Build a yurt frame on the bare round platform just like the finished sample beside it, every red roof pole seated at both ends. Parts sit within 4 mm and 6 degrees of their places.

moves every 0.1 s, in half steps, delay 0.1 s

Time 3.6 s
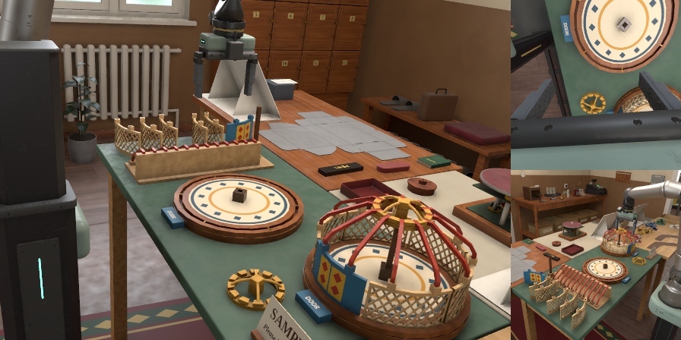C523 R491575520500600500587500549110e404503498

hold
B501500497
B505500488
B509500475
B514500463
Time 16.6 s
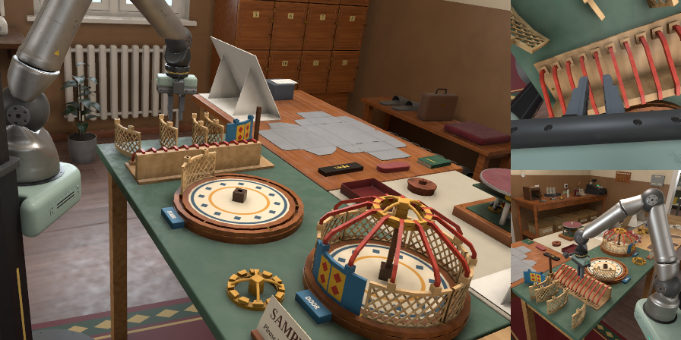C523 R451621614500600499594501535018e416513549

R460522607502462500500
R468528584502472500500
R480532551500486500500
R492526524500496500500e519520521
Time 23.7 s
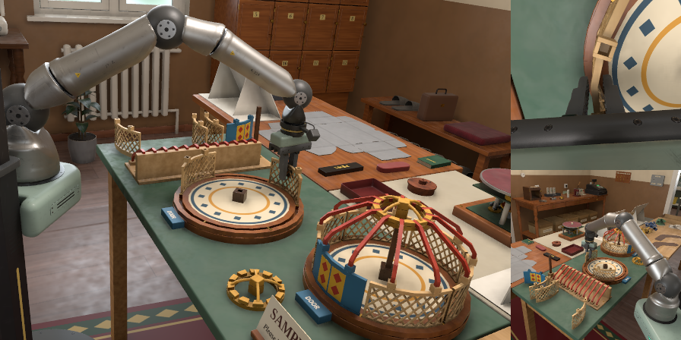C523 R536640562500600500420500440018e454545548

R500488500
R500466500
R496436506
R491410515
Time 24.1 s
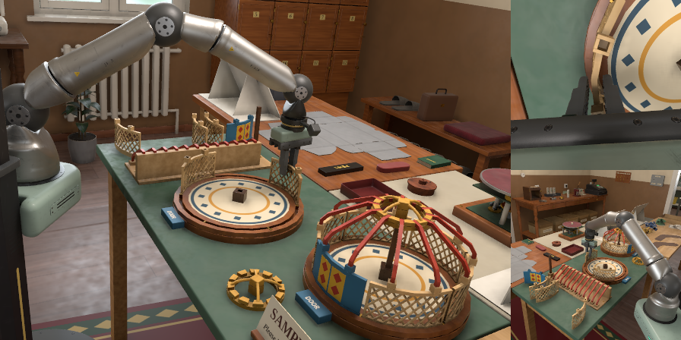C523 R536634562500600500420500440018e453544548

R475416540500502500500e467460508
R453448575500504500500
R439478600500506502500
R434492610500508502500
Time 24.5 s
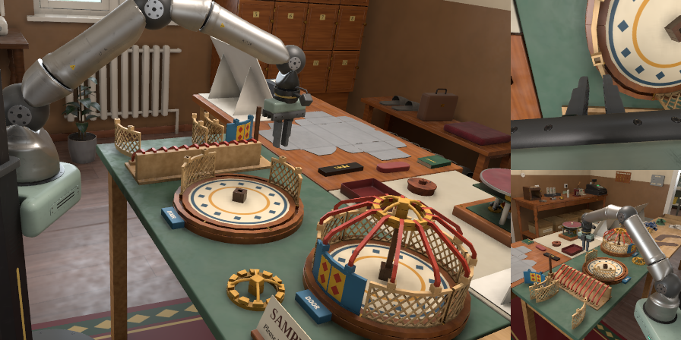C523 R526619578500600500418500442018e443534553

R432500608500508500500
R430502607500508500500
R432502608500508500500
R434504608500510500500
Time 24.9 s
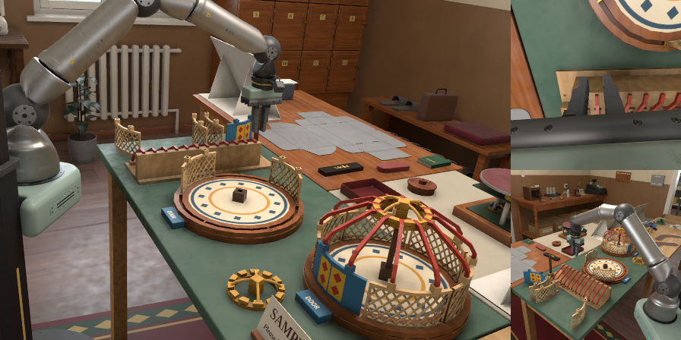C523 R511620602500600500415500447018e435530564

R434504608500510500500
R434502608500508500500e475504542
R434502608500508500500
R432504608500508500500
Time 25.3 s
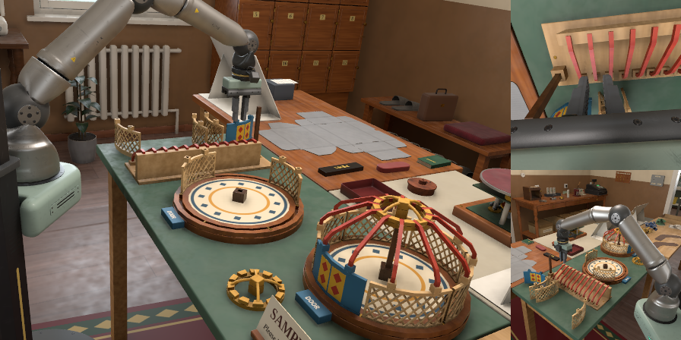C523 R496620626501600500411500454018e428531574

R430506607500508502500
R432506608502508502500
R437512604502508500500
R439522598500506500500
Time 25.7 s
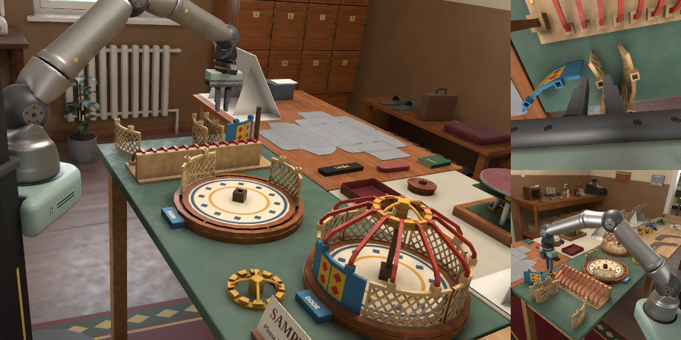C523 R483621647500600500409500459018e424534583

R452530577500504500500
R473532546
R488524521
R498512506
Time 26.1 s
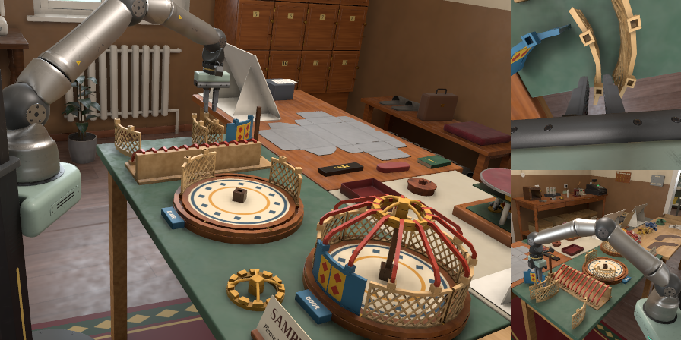C523 R474628661500600500408500461018e421542594

hold
R500500498
hold
hold
R496518496500502500500
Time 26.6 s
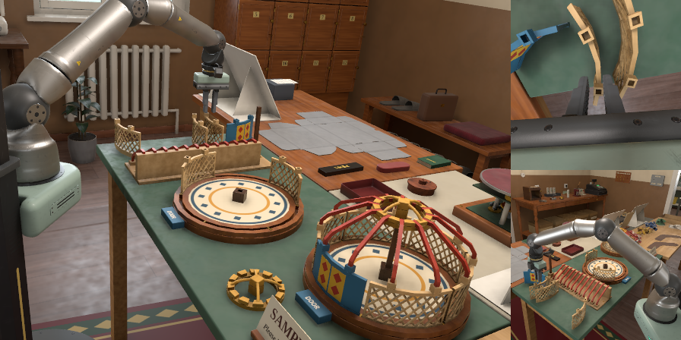C523 R474629661500600500408500461018e421542594

R494538494
R496556498500502500500
R500562500500502500500
R500550500500502500500
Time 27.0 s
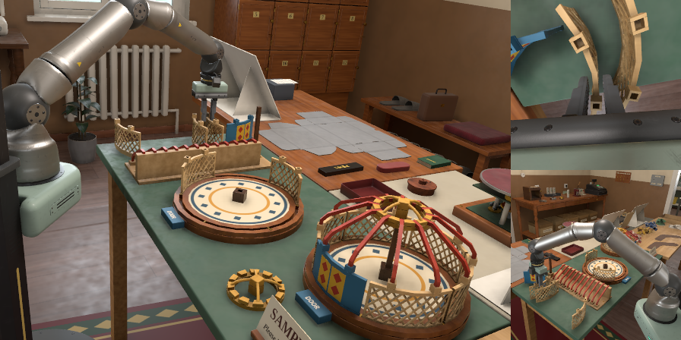C523 R473640660500600500407500463018e422545596

R500532500
R500514500
R500504500
hold
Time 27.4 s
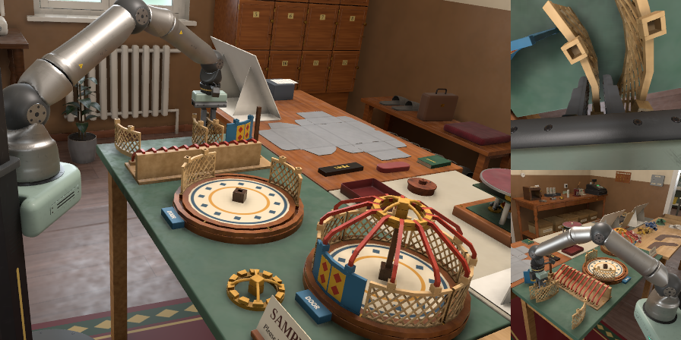C523 R473644660500600500407500463018e422547596

hold
hold
hold
R500500500500500500482
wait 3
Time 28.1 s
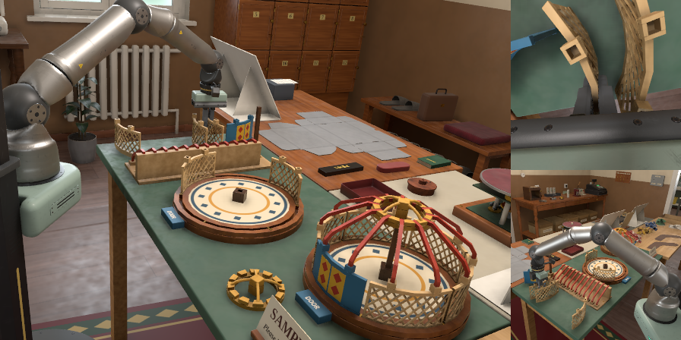C523 R473644660500600500407500463006e422547596

R500488500
R500468500e501486488
R500438500500496500500
R500406498500488500500
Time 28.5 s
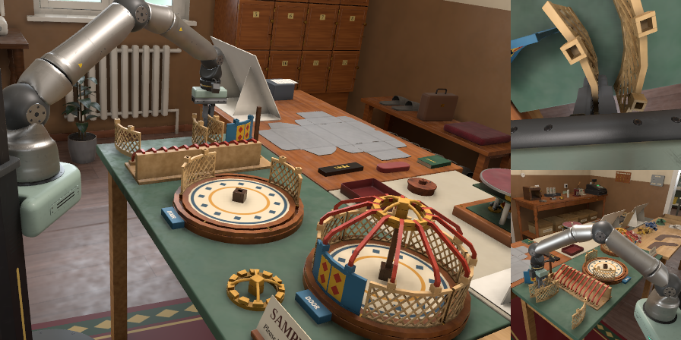C523 R473637660500600500408500462006e422544594

R505388488500478500500
R514386469500468500500
R526408438498458500500
R541442409498452500500
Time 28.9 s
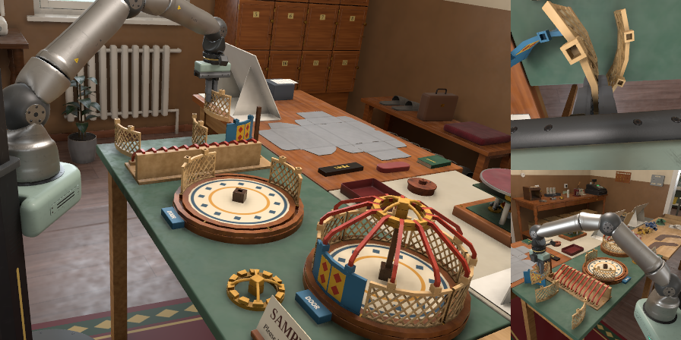C523 R476613653501600500419501441006e420533585

R548472389498452500500
R550488383500452500500
R550492381500450500500
R552494381498450500500e517474429
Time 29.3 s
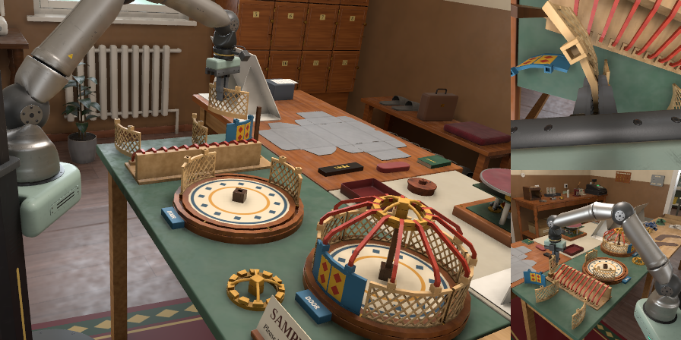C523 R487609627501600500447501415006e422524570

R550496383498450498500
R550496381498450498500
R550496381500450500500
R552498381500450500500
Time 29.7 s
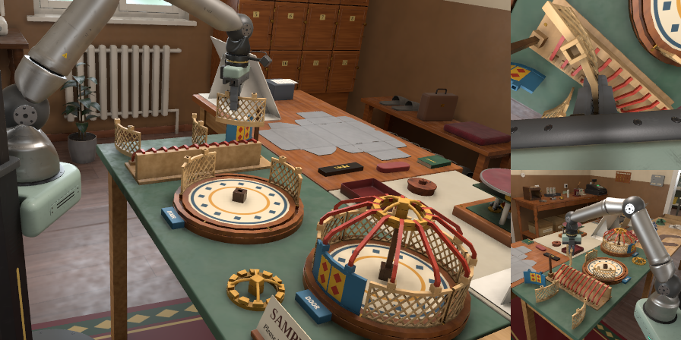C523 R499608601502600500483501401006e426520555

R552498383500450498500
R550496383498450498500
R550496381498452500500
R550498381500452500500
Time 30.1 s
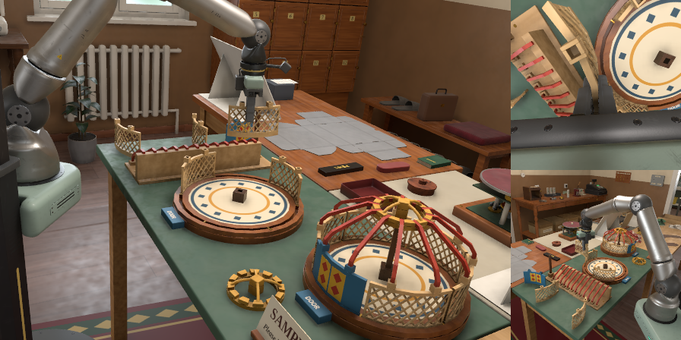C523 R510607575502600501521500402006e429519543

R552498383500450498500e526510440
R550498383500450498500
R550498383500450498500
R550498383500450498500
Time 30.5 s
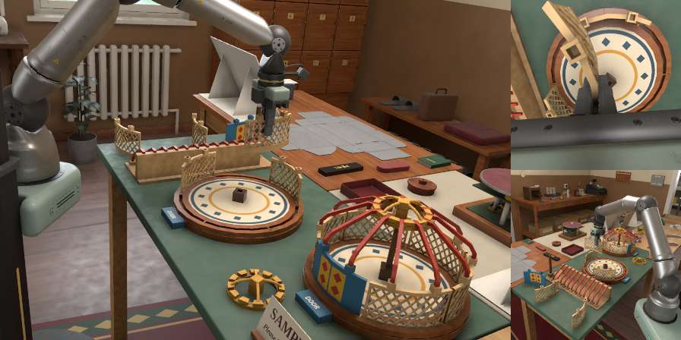C523 R522607549503600503556501417006e435522530

R550500383500456500500
R550508381500464500500
R545532397500476500500
R533564424500488498500
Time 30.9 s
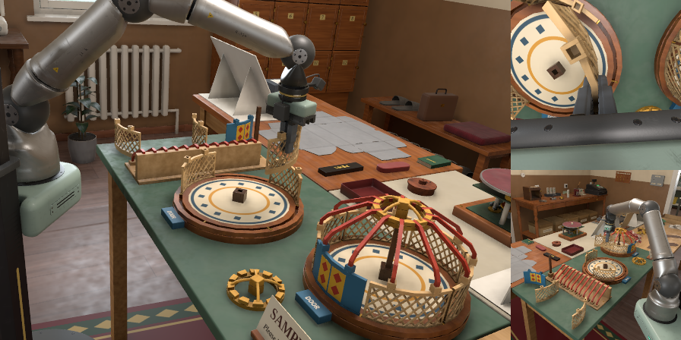C523 R532610523501600504577501436006e443531518

R521592455498494498500
R507602480
R500588498
R500558502e513520489
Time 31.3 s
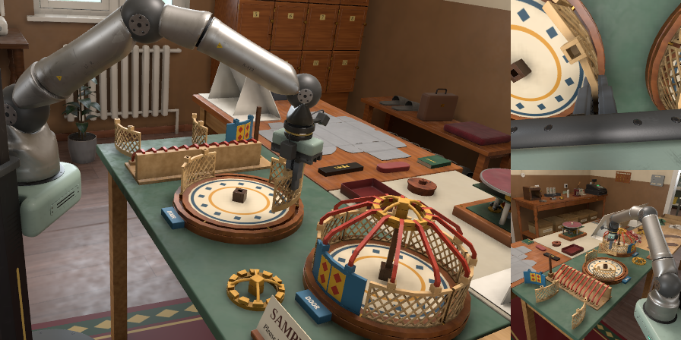C523 R535628517502600503578500438006e449537515

R500530502e507512490
R500512500e502506496
R500502502502498500500e502502500
hold
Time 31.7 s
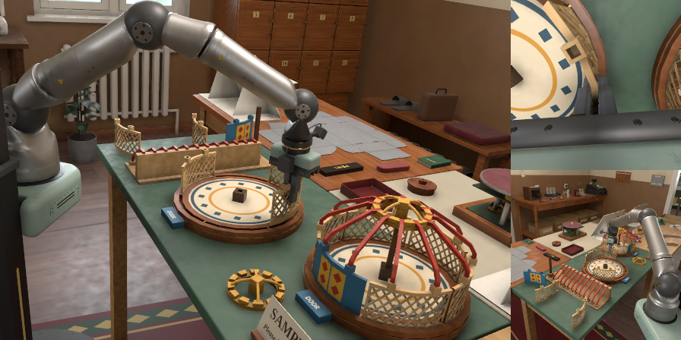C523 R535634517502600503579500438006e451540514

hold
hold
R500502500
R500506500
R500508500
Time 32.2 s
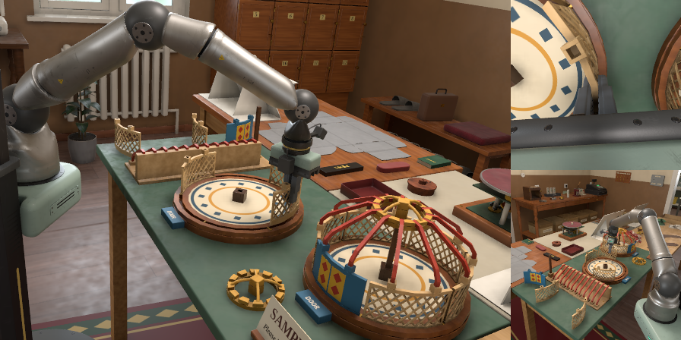C523 R535635518502600504579501438006e451541514

R500508500
R500508500
R498508498498502502500
R498508498
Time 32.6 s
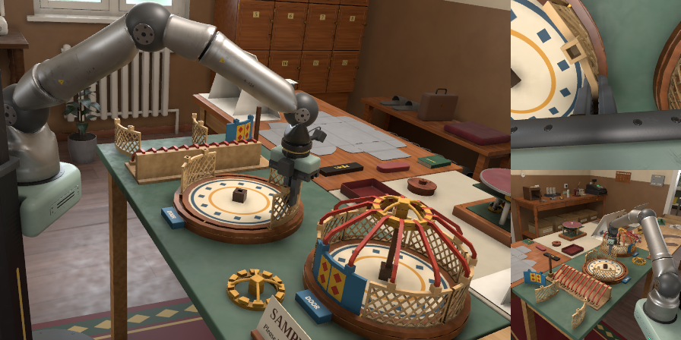C523 R535637517502600503578501438006e451541514

R500508500498500502500
R502510502496500502500
R502512502496500502500
R502510502496500502500
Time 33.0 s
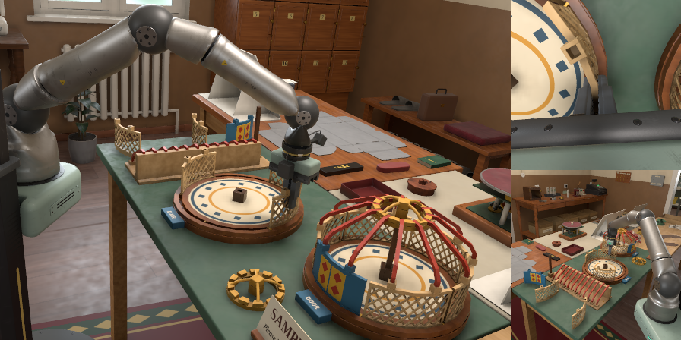C523 R535639518500600501578500438006e452542515

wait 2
R500502500
hold
R500502500500500500512
hold
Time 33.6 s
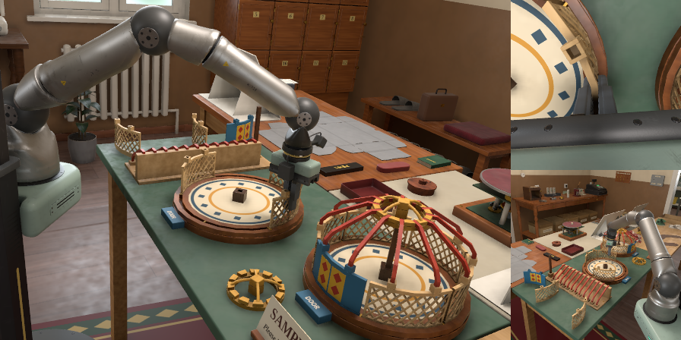C523 R535639518500600500578500438007e453543516

hold
hold
R500494500
R500476500
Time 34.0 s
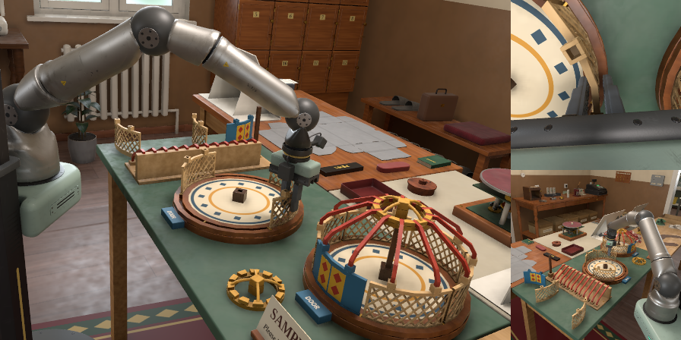C523 R535640518500600500578500438018e453543516

R500452502
R495424510
R486408525500498500500
R468428562500490502500
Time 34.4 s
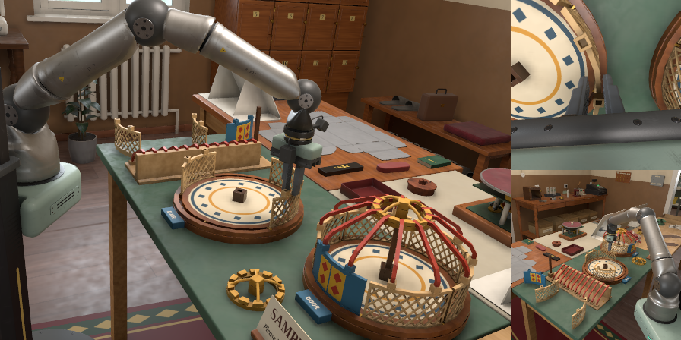C523 R535627519500600500578500438018e450539517

R449464597500482502500
R442488610500474500500
R440496610500468500500
R440500612500466500500e472472530
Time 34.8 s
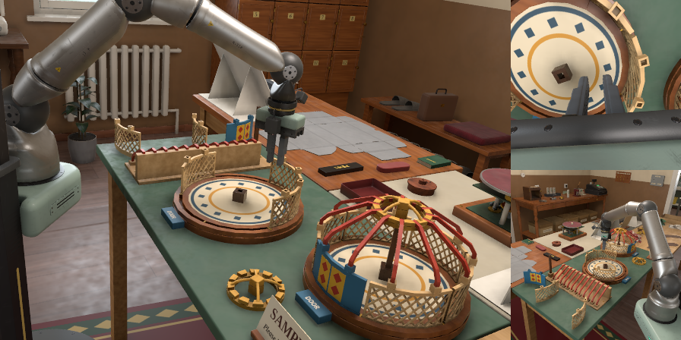C523 R522619543500600500589500454018e440526527

R440502612500464500500
R440502610500464500500
R442504614500466502500
R442502612500466502500
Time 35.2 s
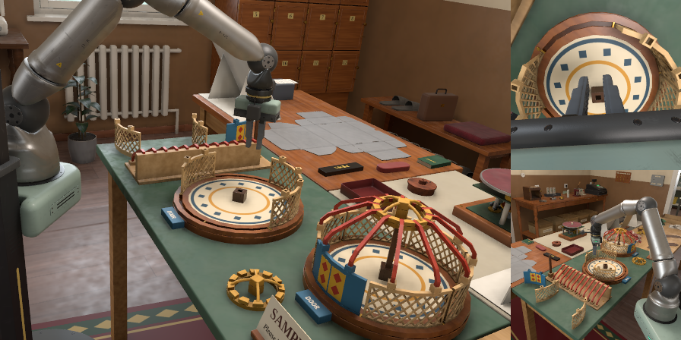C523 R510620565500600499597499477018e435523532

R440502612502464500500
R440502612502464500500
R440502612500466500500
R440504612500466500500
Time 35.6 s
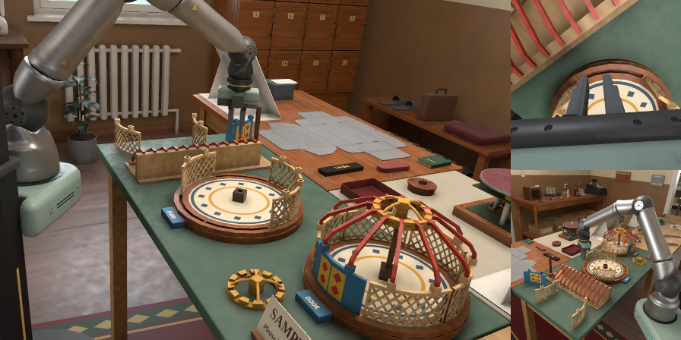C523 R497620590500600500600500504018e432521541

R440504612500464500500e503510540
R442502610500464500500
R442502612502466500500
R440504614502466500500
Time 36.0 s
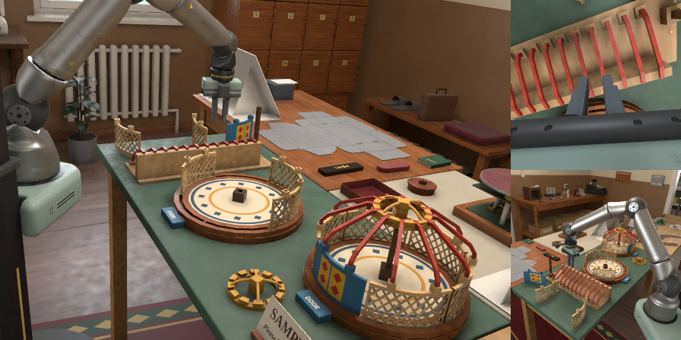C523 R482621618500600500594500534018e432524553

R442508610500468500500
R445516604500474500500
R449524595500482500500
R465530566500490500500
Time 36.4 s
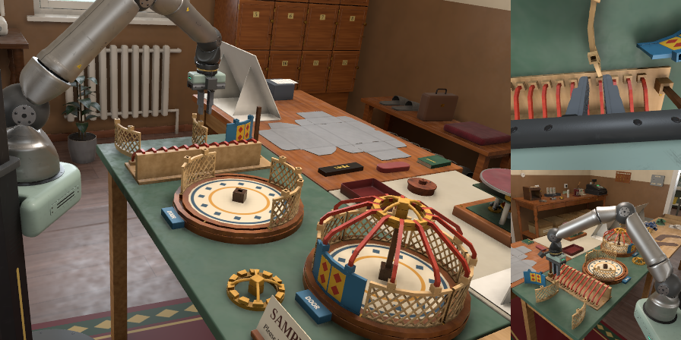C523 R469624642500600499585500552018e432530567

R482532535502496500500
R493520514
hold
hold
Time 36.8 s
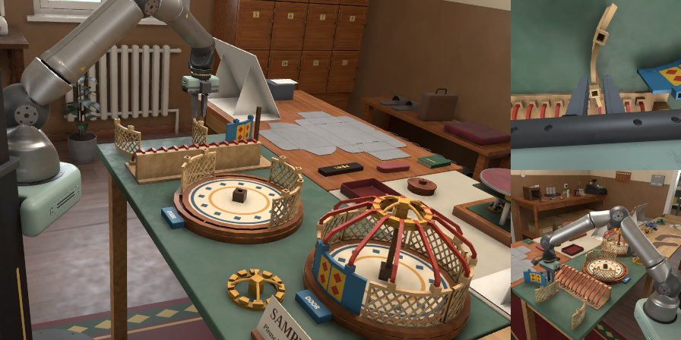C523 R466629646500600500584500554018e433533571

hold
R498518496500504500500
R496538494500506500500
R496556496500506500500
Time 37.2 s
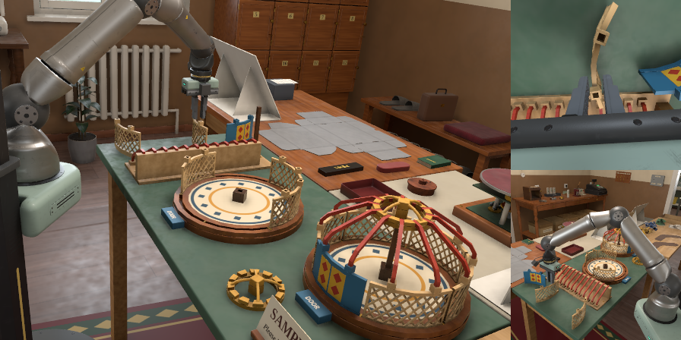C523 R466633646500600500586500552018e434534571

R498560500500506500500
R500550502
R500532500
R498514498
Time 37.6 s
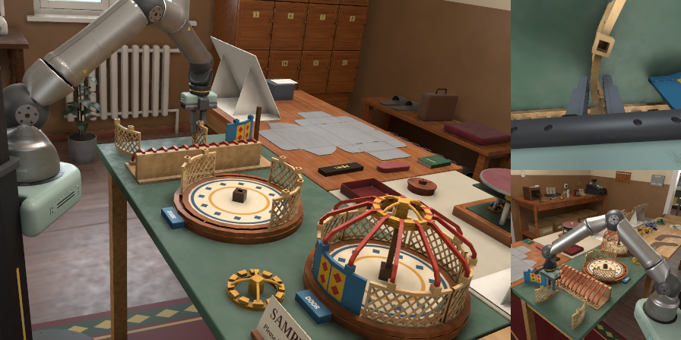C523 R466643646500600500587500549018e435537574

R500504500
hold
hold
R500500500500500500482
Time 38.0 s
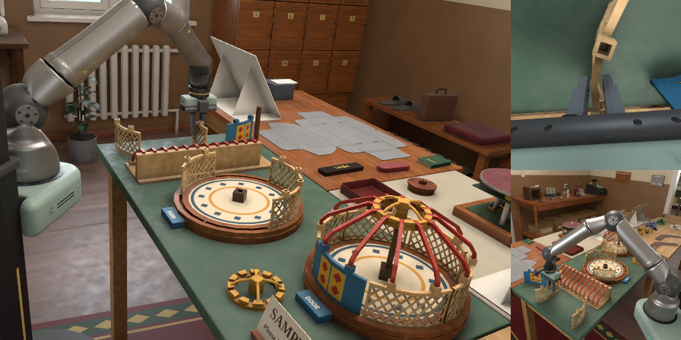C523 R466644646500600500587500549018e436538574

hold
hold
hold
R500496500
R500480498500502500500e501494488
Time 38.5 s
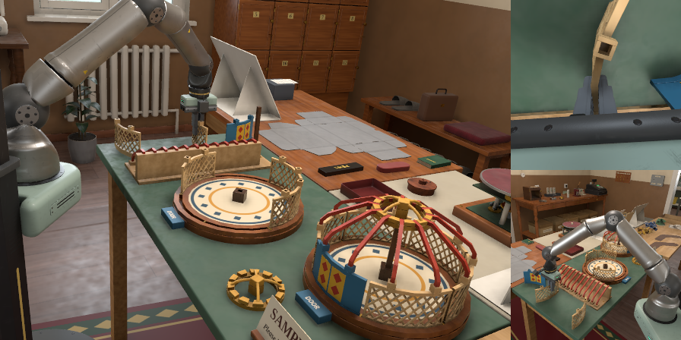C523 R466644646500600500587500549006e436538574

R502458494500506500500
R512428479500526500500
R519406463502548500500
R528400442502568502500
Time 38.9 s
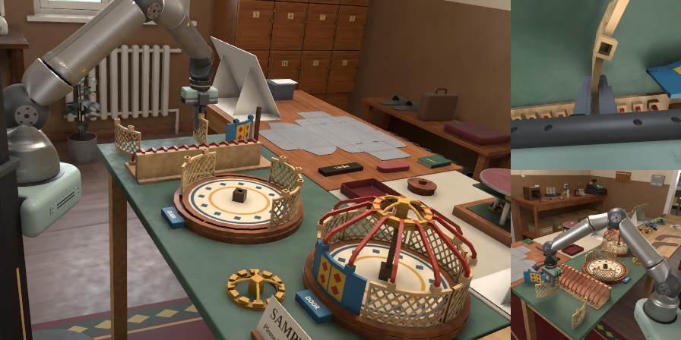C523 R468632642501600500593499536006e432530568

R537408428502582502500
R546424413502588500500
R551442401500590500500
R558460394500590500500
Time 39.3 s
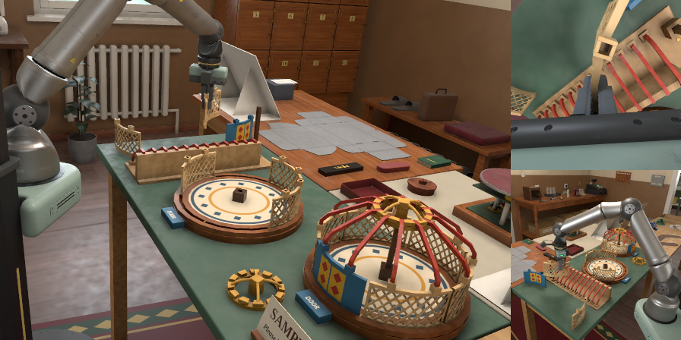C523 R477613625501600502597499474006e423519557

R558474390500590500500
R558480388502590500500
R560488388500588498500e496488466
R560496386500584498500
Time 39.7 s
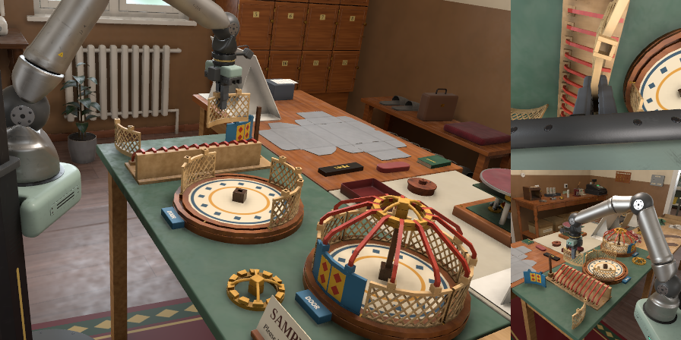C523 R490607601502600502557500418006e420515549

R558510390500576498500
R544546417500550498500
R528584448498522500500
R514602475498508500500
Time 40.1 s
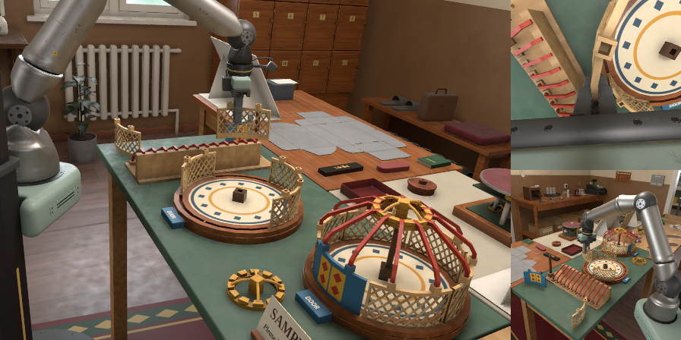C523 R501614580504600501513500401006e425517546

R505598492
R500574502
R498546502
R498520500
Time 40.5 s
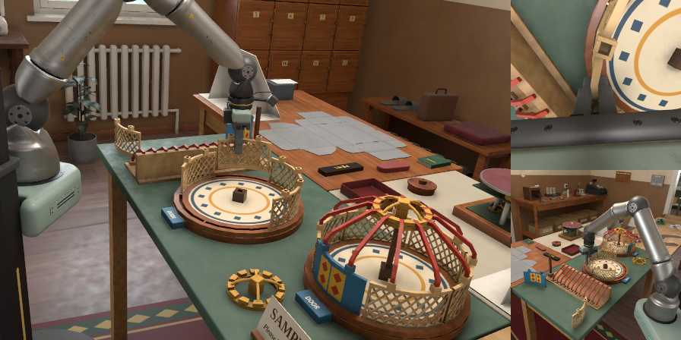C523 R502633578504600500511499401006e432522548

hold
hold
hold
R500502500
R500506500500502500500
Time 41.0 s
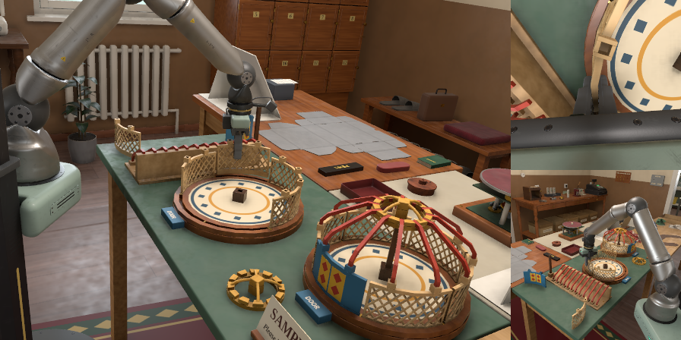C523 R502634578504600500511499401006e432522549

R500508500
R500508500
R500508500
R498508500500498500500
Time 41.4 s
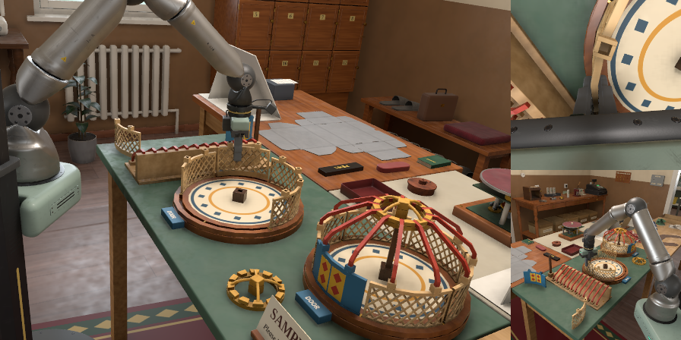C523 R502636578504600500510499401006e433523549

R498508500
R500510500500498502500
R502510500500500506500
R502510500
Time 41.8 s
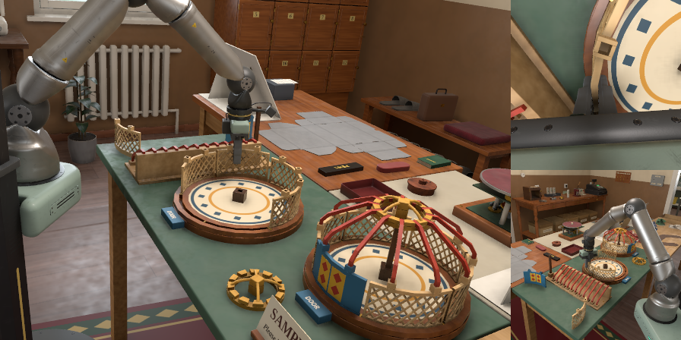C523 R501638578503600500512499401006e434524549

R502510500500500504500
hold
hold
hold
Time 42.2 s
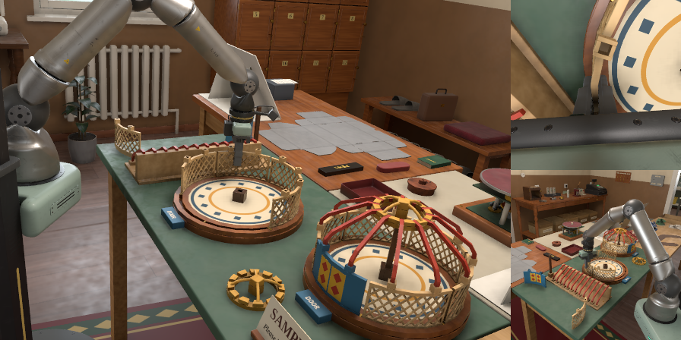C523 R502639578500600500511500401006e436526549

hold
hold
R500502498500500500519
hold
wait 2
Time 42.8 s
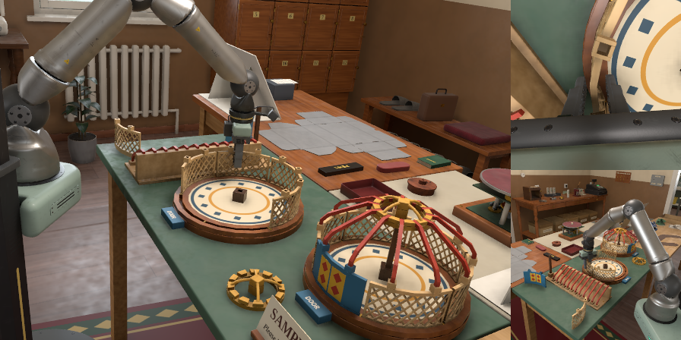C523 R502640578500600500511500401025e436526549

R500486500
R500464500
R499434508
R501406518e467472490
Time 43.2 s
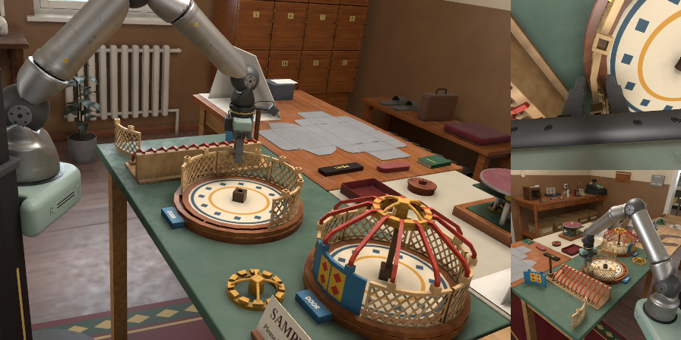C523 R502632578500600500511500401025e433523548

R501404548500492498500e472480500
R502426586500482496500
R502450618500474496500
R503462629500470496500
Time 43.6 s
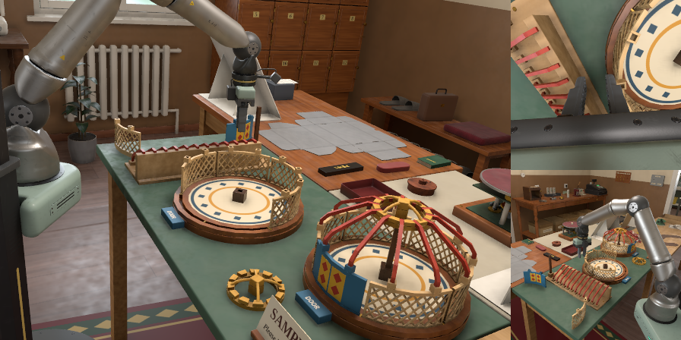C523 R502614596502600500523499403025e429521553

R503470627502470496500
R503474629504470494500
R503478631502468494500
R503488633502468494500
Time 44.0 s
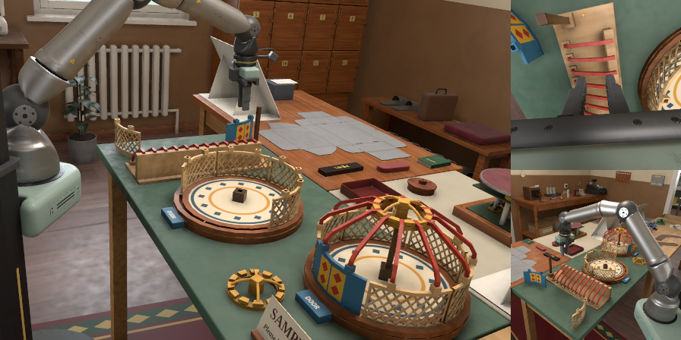C523 R503609621505600502543500410025e431526561

R501508630504470494500
R501528624504470494500
R502554612504472496500
R502580590504474496500
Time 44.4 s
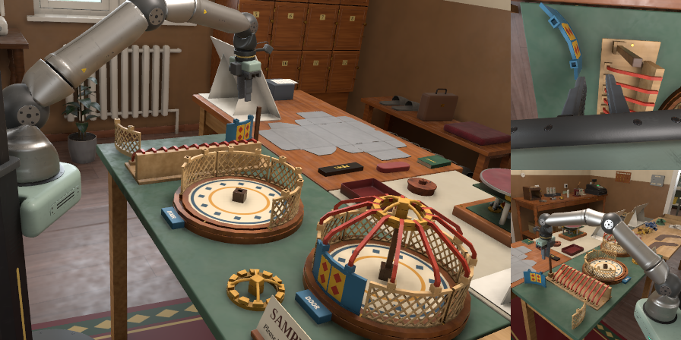C523 R503612649508600506563500422025e436541578

R502580560504482496500
R502562532502492498500
R501538512
R502516502
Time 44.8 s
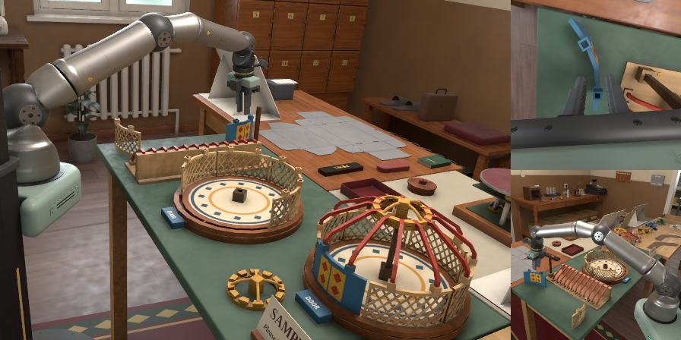C523 R503628661508599508571500430025e440556588

hold
hold
R500500500
R498510498
R496526494e509498491
